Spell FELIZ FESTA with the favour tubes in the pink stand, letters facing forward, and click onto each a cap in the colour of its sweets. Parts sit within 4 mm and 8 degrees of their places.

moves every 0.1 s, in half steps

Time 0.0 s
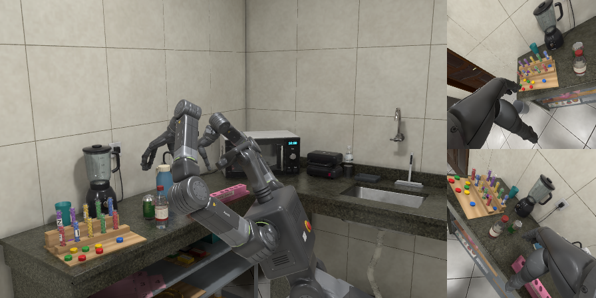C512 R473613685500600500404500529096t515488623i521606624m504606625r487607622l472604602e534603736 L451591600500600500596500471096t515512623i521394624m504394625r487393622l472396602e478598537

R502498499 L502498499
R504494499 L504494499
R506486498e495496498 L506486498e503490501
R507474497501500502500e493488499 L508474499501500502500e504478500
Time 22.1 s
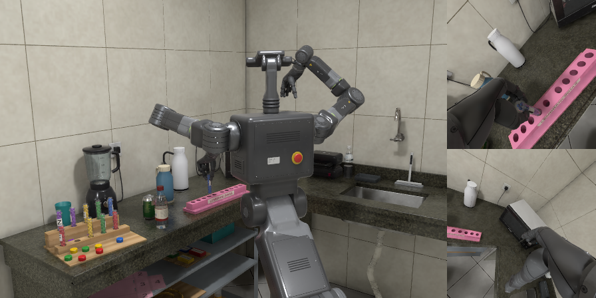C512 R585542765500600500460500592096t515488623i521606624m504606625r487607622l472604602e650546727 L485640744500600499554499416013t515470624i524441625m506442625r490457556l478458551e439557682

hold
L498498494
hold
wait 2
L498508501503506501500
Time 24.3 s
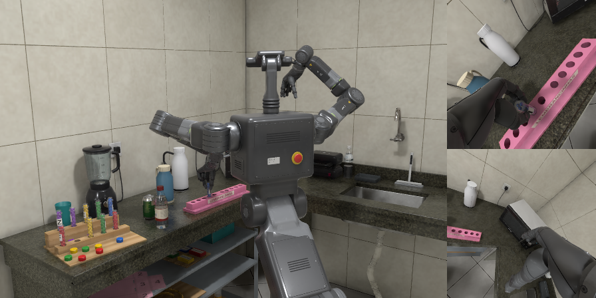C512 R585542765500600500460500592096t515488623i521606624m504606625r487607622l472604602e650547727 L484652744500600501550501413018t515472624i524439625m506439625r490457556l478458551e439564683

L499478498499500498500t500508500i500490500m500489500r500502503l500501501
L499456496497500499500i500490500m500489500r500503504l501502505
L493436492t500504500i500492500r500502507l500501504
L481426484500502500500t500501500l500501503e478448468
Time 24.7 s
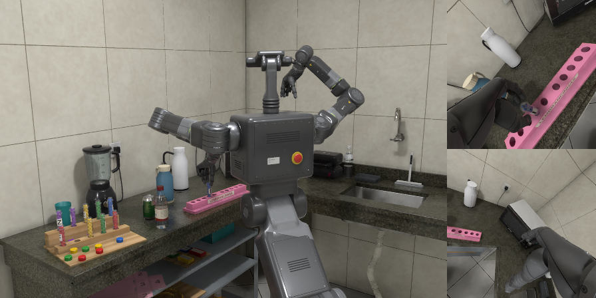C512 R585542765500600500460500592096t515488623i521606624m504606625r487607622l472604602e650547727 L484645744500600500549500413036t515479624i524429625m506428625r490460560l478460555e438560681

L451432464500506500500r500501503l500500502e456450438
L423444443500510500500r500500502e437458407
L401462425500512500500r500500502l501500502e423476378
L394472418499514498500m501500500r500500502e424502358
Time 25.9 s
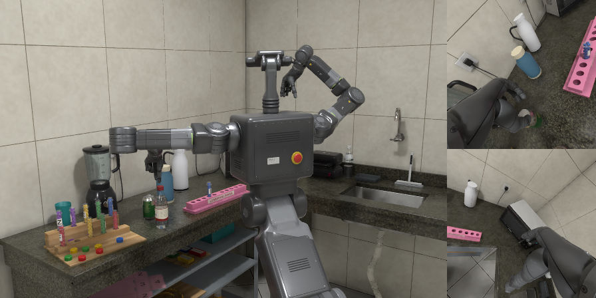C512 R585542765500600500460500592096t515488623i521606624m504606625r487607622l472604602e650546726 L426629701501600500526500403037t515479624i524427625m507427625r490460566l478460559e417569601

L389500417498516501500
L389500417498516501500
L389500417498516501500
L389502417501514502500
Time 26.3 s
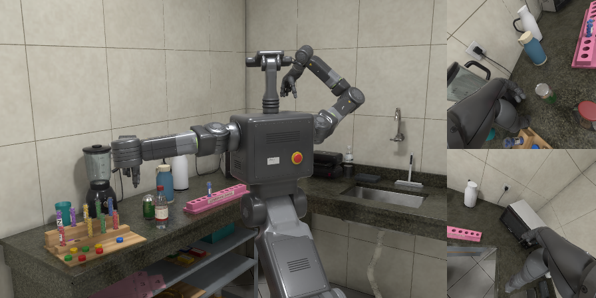C512 R585542765500600500460500592096t515488623i521606624m504606625r487607622l472604602e651546726 L404630684501600500515500401037t515479624i524427625m507427625r490460566l478460559e424576585

L390502419501514502500e517518474
L390502419498516501500e507514491
L391504421498516501500e498506505
L393508420498516501500e493498514
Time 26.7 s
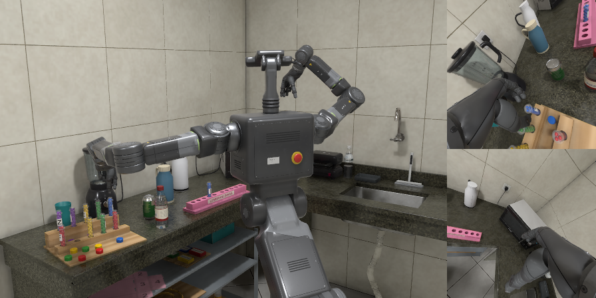C512 R585542765500600500460500592096t515488623i521606624m504606625r487607622l472604602e651546726 L381631667501600500506500400037t515479624i524427625m507427625r490460566l478460559e426578582

L399510426499514503500
L412510436501512502500
L436512453499510503500
L458514470
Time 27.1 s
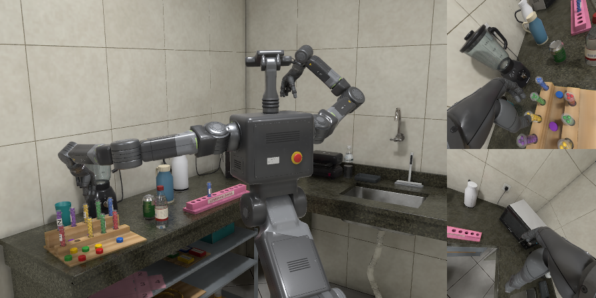C512 R585542765500600500460500592096t515488623i521606624m504606625r487607622l472604602e651546726 L364633654501600501497501400037t515479624i524427625m507427625r490460566l478460559e422576587

L480510487
hold
L503498501500500500500
L503498501
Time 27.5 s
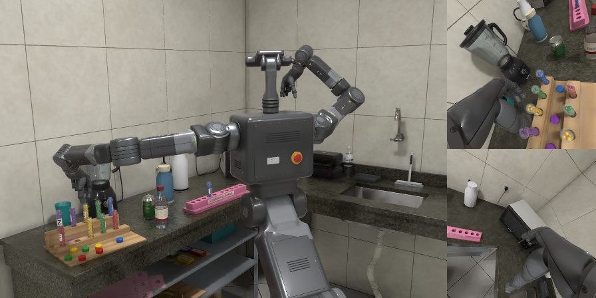C512 R585542765500600500460500592096t515488623i521606624m504606625r487607622l472604602e651546726 L361635652500600500496500400037t515479624i524427625m507427625r490460566l478460559e421575589

hold
hold
L504512505
L505526507500502500500
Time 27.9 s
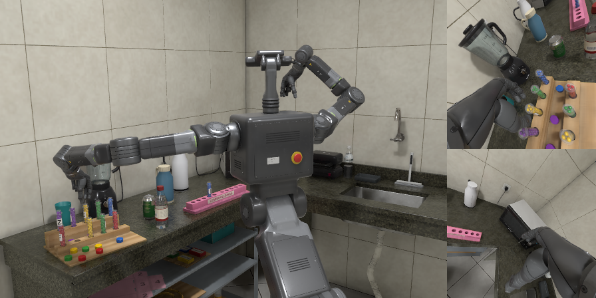C512 R585542765500600500460500592096t515488623i521606624m504606625r487607622l472604602e651546726 L361636652500600500496500400037t515479624i524427625m507427625r490460566l478460559e421574590

L504538505
L501542502
L500542500
L501534502
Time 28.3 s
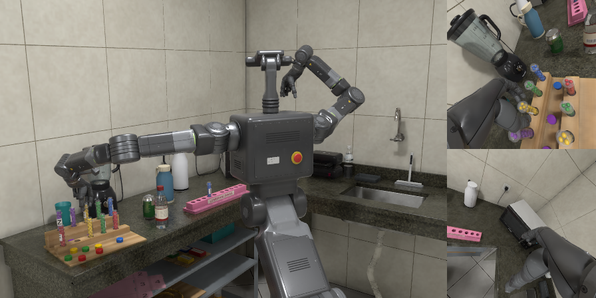C512 R585542765500600500460500592096t515488623i521606624m504606625r487607622l472604602e651546726 L361645653501600500495500400037t515479624i524427625m507427625r490460566l478460559e420573592

L501518502
hold
L503498501
hold
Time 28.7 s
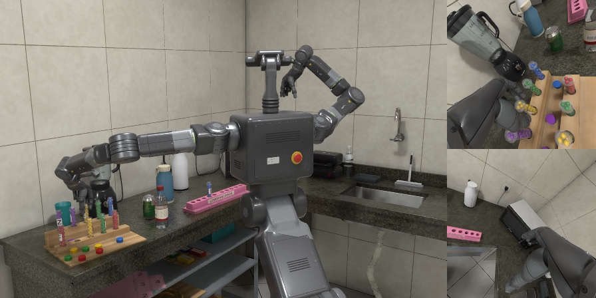C512 R585542765500600500460500592096t515488623i521606624m504606625r487607622l472604602e651546726 L361647653500600500495500400037t515479624i524427625m507427625r490460566l478460559e419573594

hold
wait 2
L504498505
hold
hold
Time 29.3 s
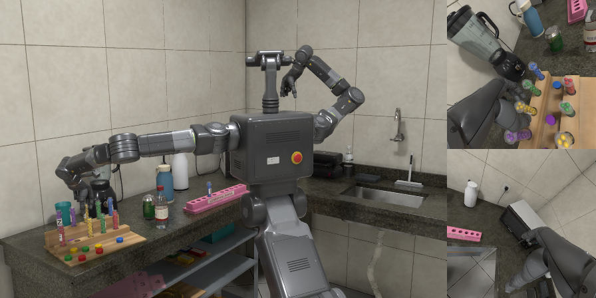C512 R585542765500600500460500592096t515488623i521606624m504606625r487607622l472604602e651546726 L362647653500600500495500400037t515479624i524427625m507427625r490460566l478460559e420573593

hold
Lt500495500i500504500m500505500
Li500505500
Lt500495500m500505500
Lt500496500i500505500m500506500
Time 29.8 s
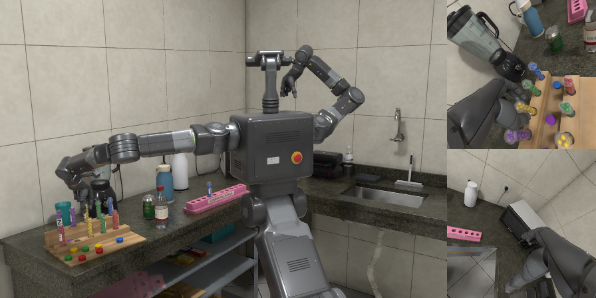C512 R585542765500600500460500592096t515488623i521606624m504606625r487607622l472604602e651546726 L362647653500600500495500400027t515474624i524432625m507432625r490460566l478460559e420573593

Lt500496500i500505500m500505500
Lt500496500i500505500m500506500
Lt500496500i500505500m500506500
Lt500496500i500505500m500506500
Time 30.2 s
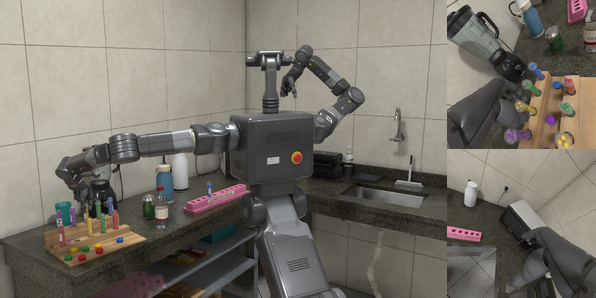C512 R585542765500600500460500592096t515488623i521606624m504606625r487607622l472604602e651546726 L362647653500600500495500400017t515471625i524438625m507439626r490460566l478460559e420573593

Lt500501500i500505500m500500499
Li500505500
Li500505500
Lt500493498i499501499m499504499
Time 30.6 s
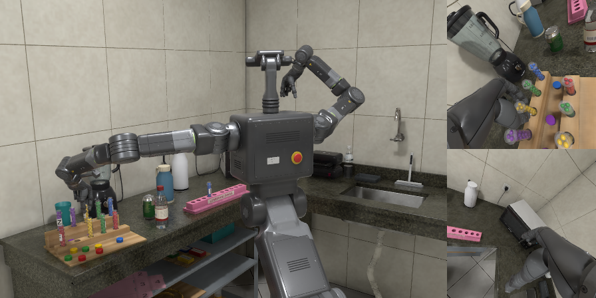C512 R585542765500600500460500592096t515488623i521606624m504606625r487607622l472604602e651546726 L362647653500600500495500400017t515473625i524443626m507439625r490460566l478460559e420573593

Lt501488498i499501499m499506499r500500497l501500498
Lt501490498m500504499
L501490502i500503499m500504499r500500497l501500497
L503474501t500491498i499504499m500506498r500500497
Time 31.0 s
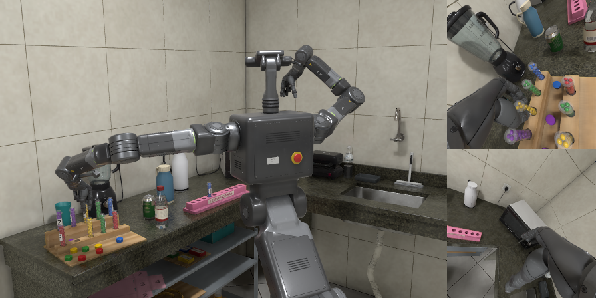C512 R585542765500600500460500592096t515488623i521606624m504606625r487607622l472604602e651546726 L362646653500600500495500400014t515470625i524442626m506440626r490460564l479460557e420573593

L503454503499500503500i499505498r500500497l500500498
L503434503t500490497r500500497l500500498
L507420506500498500500r500500497l500499498
L518404512500494500500t501488497l501499498
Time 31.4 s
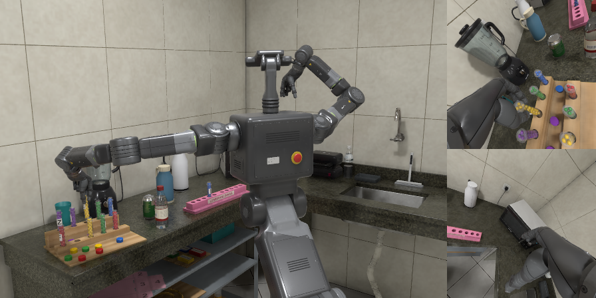C512 R585542765500600500460500592096t515488623i521606624m504606625r487607622l472604602e651546726 L362635654499600500496500400013t515470624i524442625m506440626r490460560l479460554e422574589

L533398523500486500500t501487497m500507497r500499497l500499498
L551402536500478500500t501486496i499505498m499508496l500499498
L569418548499470498500
L584440559499464498500r500499499l500499499
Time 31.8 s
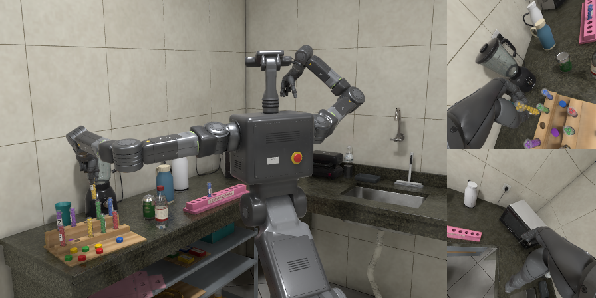C512 R585542765500600500460500592096t515488623i521606624m504606625r487607622l472604602e651546726 L371616660499600500509500400013t515469625i524442625m506440625r490459557l478459552e425577582

L591462565500460500500
L597478569500458500500
L598488568502458499500r500499499
L599496570501458497500
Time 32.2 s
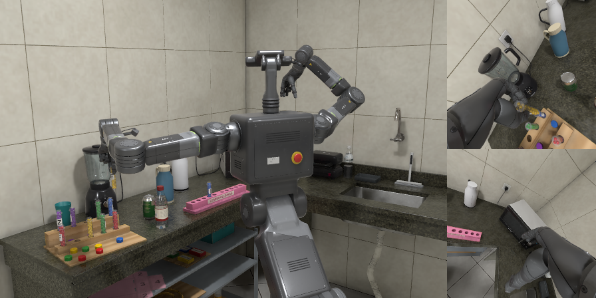C512 R585542765500600500460500592096t515488623i521606624m504606625r487607622l472604602e651546726 L390611673499600499537500407013t515469624i524442625m506440625r490458557l478458551e427576580

L599500570501458497500
L597502569500458500500
L597504569500458500500
L597504569502456499500
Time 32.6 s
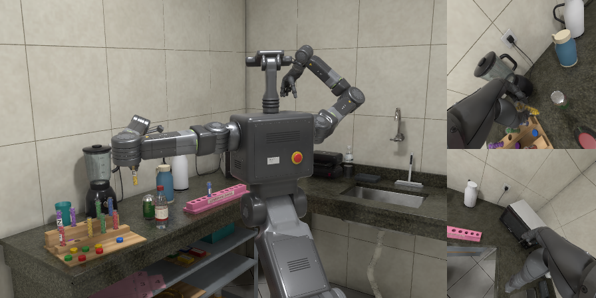C512 R585542765500600500460500592096t515488623i521606624m504606625r487607622l472604602e651546726 L409611686499600499561500421013t515469624i524442625m506440625r490458556l478458551e422572589

L597506569501456497500
L594508568499456498500e465456633
L597512569500458500500e475448652
L597512569500458500500e488448664
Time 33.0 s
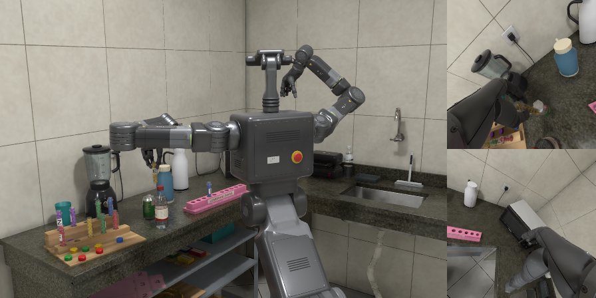C512 R585542765500600500460500592096t515488623i521606624m504606625r487607622l472604602e651546726 L428613700500600500582500442013t515469624i524442625m506440625r490458556l478458551e415564614

L596516567500456500500e507454674
L596518567502456499500
L595526565500458500500t500487496r499499500
L595530565500458500500e560492666
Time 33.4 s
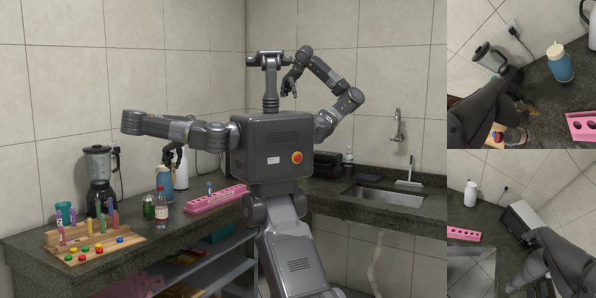C512 R585542765500600500460500592096t515488623i521606624m504606625r487607622l472604602e651546726 L447618713499600499595500469013t515469624i524442625m506440625r490458556l478458551e418557648

L594538563500460500500e577480654
L591548560502462499500e585486636
L580558554502464499500e585496615
L565572543502470499500e573522591
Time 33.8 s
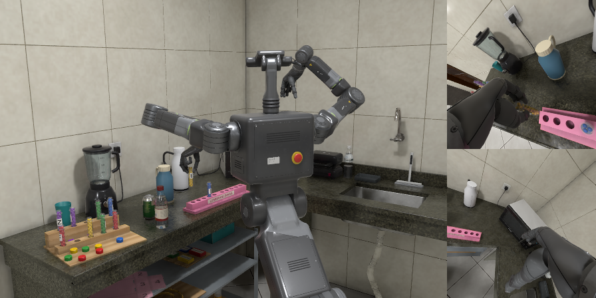C512 R585542766500600500460500592096t515488623i521606624m504606625r487607622l472604602e650546726 L466628726499600499600501495013t515469624i524442625m506440625r489457556l478458551e435555676

L547574531500478500500e555534568
L526566516
L509544505502496499500
L501520497t499489497i499504499
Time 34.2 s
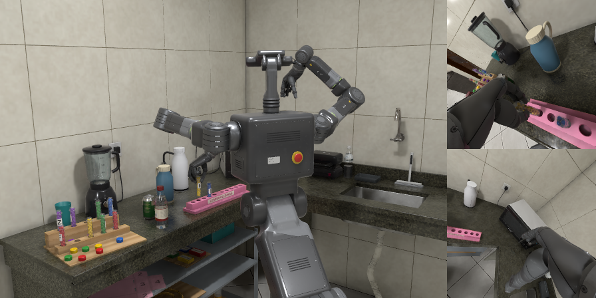C512 R585542766500600500460500592096t515488623i521606624m504606625r487607622l472604602e650546726 L472640730499600499600501505013t515469624i524442625m506440625r489457556l478458551e443562686

Lt499491497i499503499m500507497
L499498498
hold
hold
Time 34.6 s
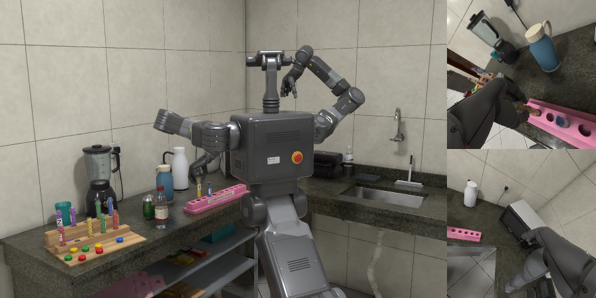C512 R585542765500600500460500592096t515488623i521606624m504606625r487607622l472604602e651546726 L472641730499600500600501506013t514470624i523443625m506440625r489457556l478458551e443563686

L497506499499496498500
L495516498501492497500
L497526499
L497534499500496500500
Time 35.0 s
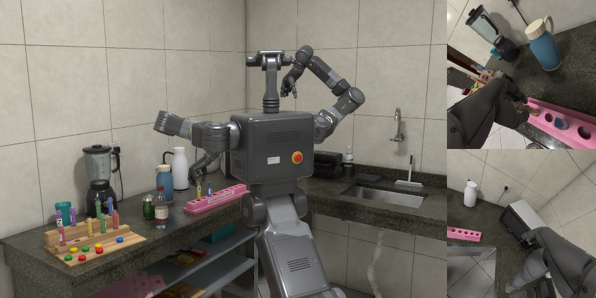C512 R585542765500600500460500592096t515488623i521606624m504606625r487607622l472604602e651546726 L472645731500600500600500509013t514470624i523443625m506440625r489457556l478458551e443565686

L499536498
L499534498
L499520498
L499508496
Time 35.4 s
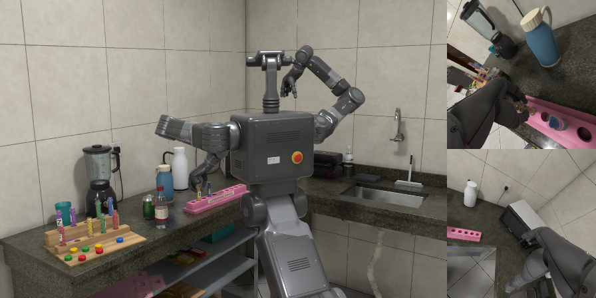C512 R585542766500600500460500592096t515488623i521606624m504606625r487607622l472604602e651546726 L472651731500600499599500510013t514470624i523443625m506441625r489457556l478458551e444570687

hold
hold
hold
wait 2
L499498496
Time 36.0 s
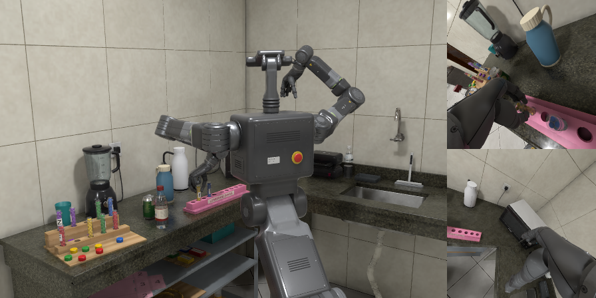C512 R585542765500600500460500592096t515488623i521606624m504606625r487607622l472604602e651546726 L472652731500600500599500510013t514470624i523443625m506441625r489457556l478458551e444570687

L498498494
hold
hold
hold
L499500498t500494499i500501500m500504498
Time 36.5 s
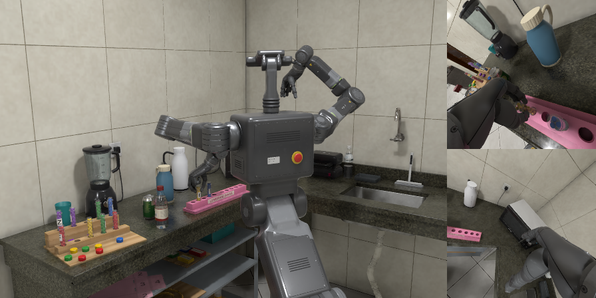C512 R585542765500600500460500592096t515488623i521606624m504606625r487607622l472604602e651546726 L472652730500600500599500510013t514470624i523443625m506441625r489457556l478458551e444570687

Lt500499500m500501500
L499502498t500501500i500499500m500499500
Lt500501500i500498500m500498500
Lt500502500i500497500m500498500
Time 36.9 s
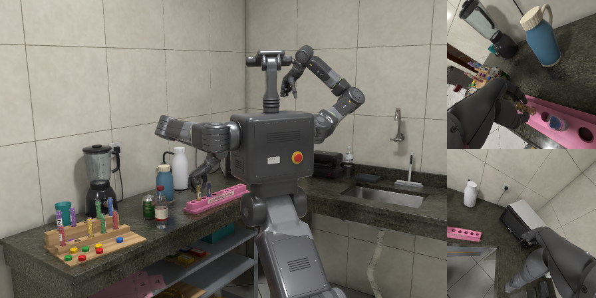C512 R585542765500600500460500592096t515488623i521606624m504606625r487607622l472604602e651546726 L472652730500600500599500510017t514472625i523441625m506439625r489457556l478458551e444570687

L499496496t500502500i500497500m500497500
L499478496t500506500i500491500m500492500r500501502l500501501
L499458496i500490500m500491500r500502504l501502505e496468495
L495436493503502501500r500501503l500501503
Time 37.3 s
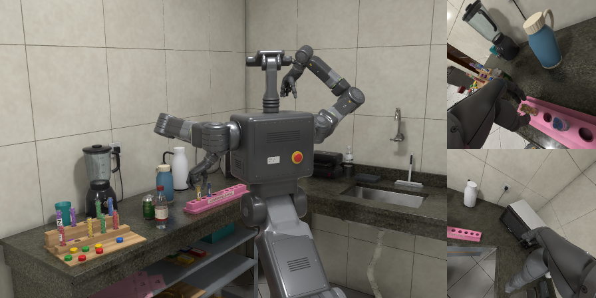C512 R585542765500600500460500592096t515488623i521606624m504606625r487607622l472604602e651546726 L471647730500600500600500510031t514477625i523432625m506430625r490459559l478460554e443567687

L486426486501504502500t501501500i500496500r500501506l501502504
L459432467500510500500m501499500l501502503
L429446447499516498500r500501505
L404462428500520500500r500500502l500500502e419462395
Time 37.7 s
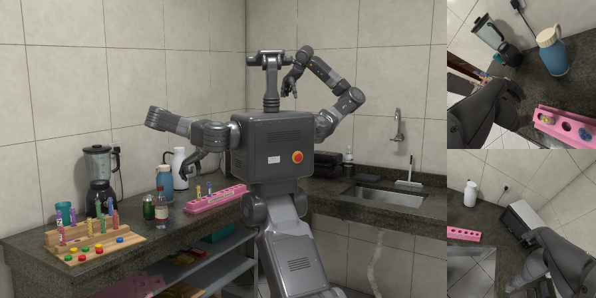C512 R585542766500600500460500592096t515488623i521606624m504606625r487607622l472604602e651546726 L462634723500600500600500502034t515478625i523429625m507429625r490460565l479462558e435558677

L395472421500522500500r500500502e420470377
L391480417500524500500l500500501e424486358
L392484418500524500500l501500501e434500347
L391488417500526500500e448512333
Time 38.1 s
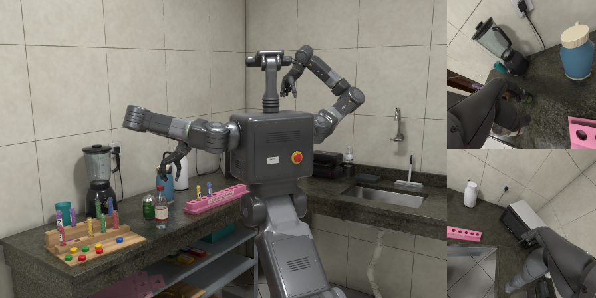C512 R585542765500600500460500592096t515488623i521606624m504606625r487607622l472604602e651546726 L440631707500600500599500485034t515478625i523429625m507429625r490460566l479461559e419555650

L391492417500526500500e463538321
L391494417500524500500e479560312
L388496415501524502500e502568316
L386496414499524503500
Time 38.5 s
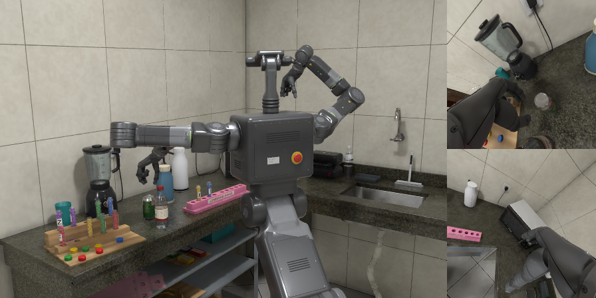C512 R585542765500600500460500592096t515488623i521606624m504606625r487607622l472604602e651546726 L418630690500600501595500468034t515478625i523429625m507429625r490460566l479461559e415565613

L388498415498526501500
L391498417500526500500
L389498417501526502500
L390500419501524502500
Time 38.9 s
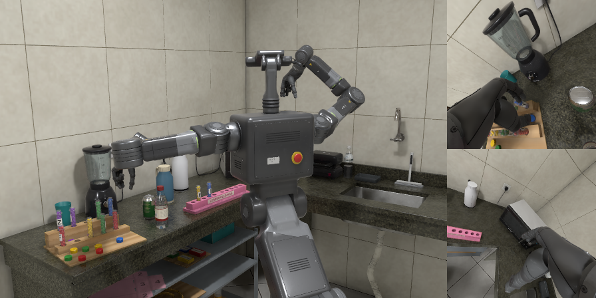C512 R585542765500600500460500592096t515488623i521606624m504606625r487607622l472604602e651546726 L395630674500600501588500452034t515478625i523429625m507429625r490460566l479461559e424576585

L390500419499524503500e545534435
L390502419498526501500
L390502419500526500500
L390502419501526502500e513506484
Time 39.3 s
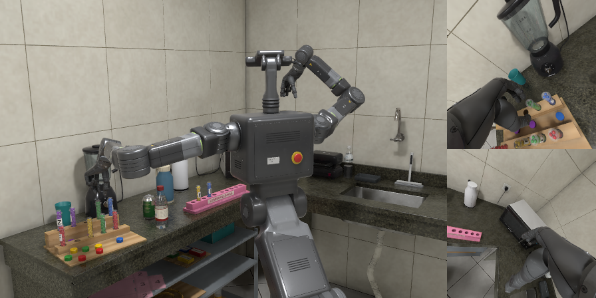C512 R585542765500600500460500592096t515488623i521606624m504606625r487607622l472604602e651546726 L373630657501600500578499438034t515478625i523429625m507429625r490460566l479461559e431580574

L390502419501526502500e505508496
L390504419499526503500e492504512
L393508422499526503500e479500528
L406510432499522503500
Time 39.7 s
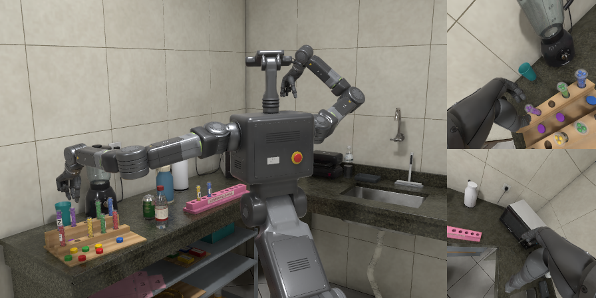C512 R585542765500600500460500592096t515488623i521606624m504606625r487607622l472604602e651546726 L352632641501600501566500425034t515478625i523429625m507429625r490460566l479461559e430581576

L421512443499518503500
L445512460498514501500
L466512475498508501500
L485506489
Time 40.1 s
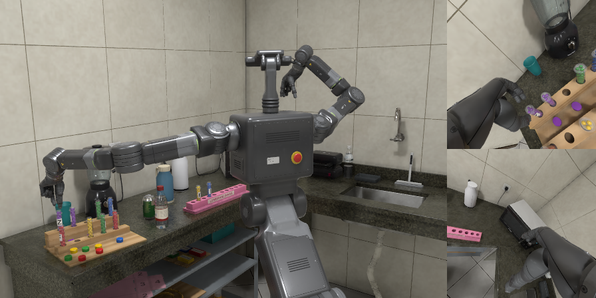C512 R585542765500600500460500592096t515488623i521606624m504606625r487607622l472604602e651546726 L341635633501600500560500420034t515478625i523429625m507429625r490460566l479461559e425578584

L497502497
hold
hold
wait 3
L504498505
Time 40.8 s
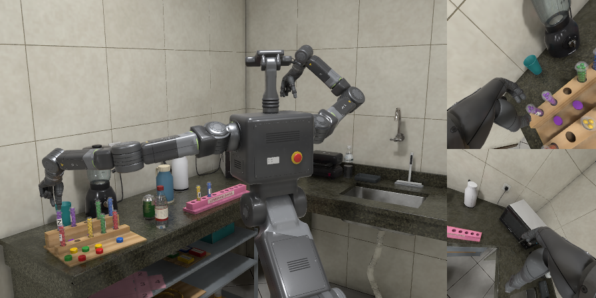C512 R585542765500600500460500592096t515488623i521606624m504606625r487607622l472604602e651546726 L341635633500600500560500420034t515478625i523429625m507429625r490460566l479461559e424578584

hold
hold
L501496504
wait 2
L503512501501502502500
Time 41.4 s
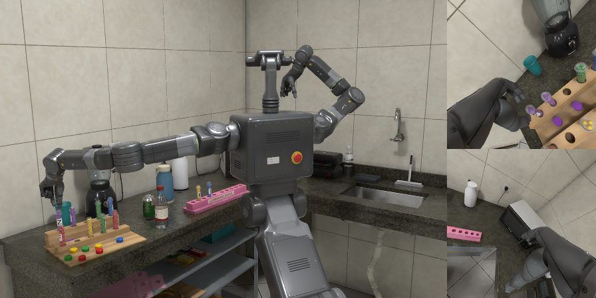C512 R585542765500600500460500592096t515488623i521606624m504606625r487607622l472604602e651546726 L341635634500600500560500420034t515478625i523429625m507429625r490460566l479461559e424578584

L503526501
L503538501
L501538504
L501538502
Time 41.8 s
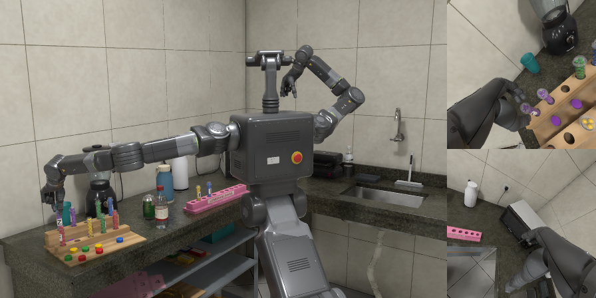C512 R585542765500600500460500592096t515488623i521606624m504606625r487607622l472604602e651546726 L341642634500600500559501419034t515478625i523429625m507429625r490460566l479461559e424578585

L501532502e492488512
L501518502
hold
hold
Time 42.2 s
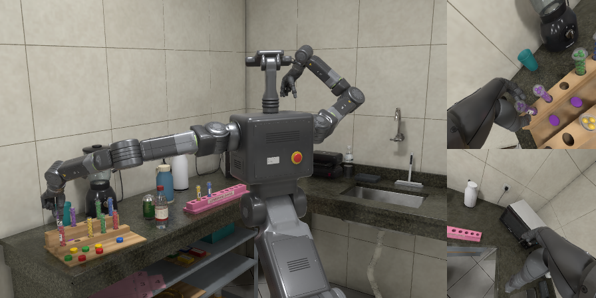C512 R585542765500600500460500592096t515488623i521606624m504606625r487607622l472604602e651546726 L341646634499600500559501419034t515478625i523429625m507429625r490460566l479461559e423577587

hold
Lt500494500i500504500m500505500
hold
Lt500495500i500504500m500505500
Lt500495500i500504500m500505500
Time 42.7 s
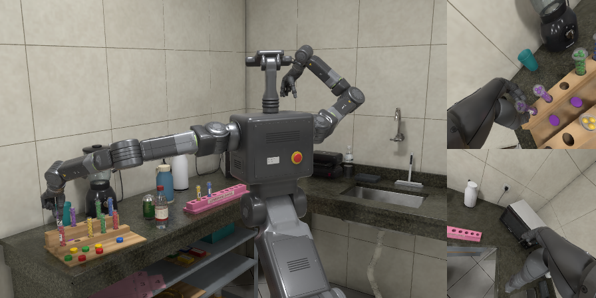C512 R585542765500600500460500592096t515488623i521606624m504606625r487607622l472604602e651546726 L341646634500600500559501419024t515472625i523433625m507433625r490460566l479461559e423577587

Lt500495500i500504500m500505500
Li500504500m500505500
Lt500495500i500504500m500505500
Lt500500499i500504501m499500500
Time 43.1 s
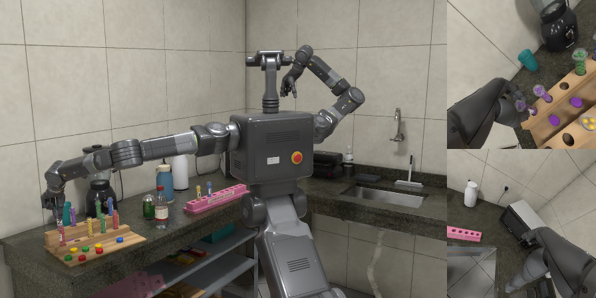C512 R585542765500600500460500592096t515488623i521606624m504606625r487607622l472604602e651546726 L341646634499600500559501419016t515469625i523438625m507438626r490460566l479461559e423577587

Lt500500499i500502500m500499499
Lt500493498i500501499m500504498r500500499
Lt501487497i500503498m500506498r500500497l500499498
Ll501500497
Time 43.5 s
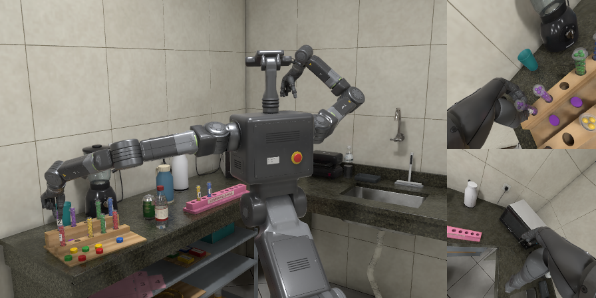C512 R585542765500600500460500592096t515488623i521606624m504606625r487607622l472604602e651546726 L341647634500600500559501419014t515468624i524438625m507439625r490460565l479461559e423577587

L501488502t501490498i499504499r500500497l501500497
L503474501499500498500m500506498r500500497l501500497
L503456503
L503440503i499505498r500500497l500500498
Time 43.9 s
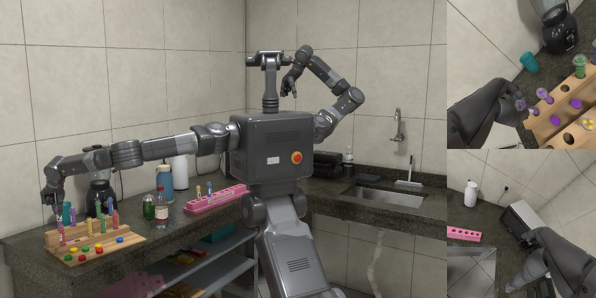C512 R585542765500600500460500592096t515488623i521606624m504606625r487607622l472604602e651546726 L341641634500600500559500419014t516467625i524438625m507439625r490460561l479461555e423577585

L504418505t500490497l500500498
L507396506m499506498r500499497l500499498
L517382515500498500500t500489497r500499497l500499498
L532376526t501487496i499506499m499507497
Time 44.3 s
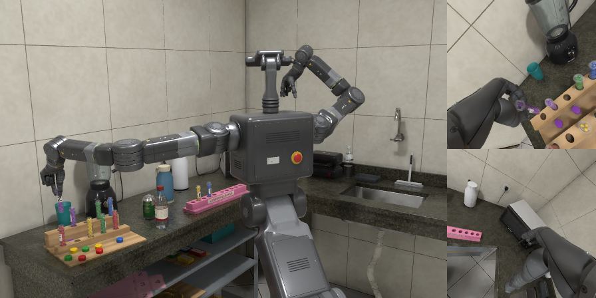C512 R585542765500600500460500592096t515488623i521606624m504606625r487607622l472604602e651546726 L343623635500600500560500420014t515467625i524438625m506439625r490459558l479460552e425576582

L554388543500496500500m500507497r500499498l500499499
L578416561499492498500i499506498
L595452576497490499500r500499499l500499499
L605478585500490500500r500499499
